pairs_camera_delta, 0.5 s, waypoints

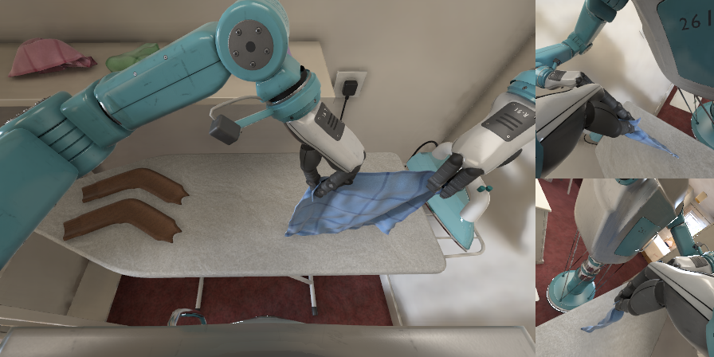R 271 16 363, 0 58 81, -89 38 -27, 0, tips 14 41 125, 21 48 125, 5 49 127. L 81 14 365, 1 58 82, -94 -29 21, 0, tips 13 -39 125, 22 -47 124, 4 -48 125. Base. Head 0 54. Camera 1457, 0 -58 -81

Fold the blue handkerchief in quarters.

R: position x=+1 y=+20 z=-12 rotation rx=+0.0 ry=+0.6 rz=+0.8 thumb thumb_x=+5 thumb_y=+33 thumb_z=-16 index index_x=-2 index_y=-18 index_z=-10 middle middle_x=+0 middle_y=-13 middle_z=-8 | L: position x=-1 y=+20 z=-12 rotation rx=+0.0 ry=+0.2 rz=+1.1 thumb thumb_x=+6 thumb_y=-35 thumb_z=-17 index index_x=-4 index_y=+20 index_z=-10 middle middle_x=+1 middle_y=+9 middle_z=-5
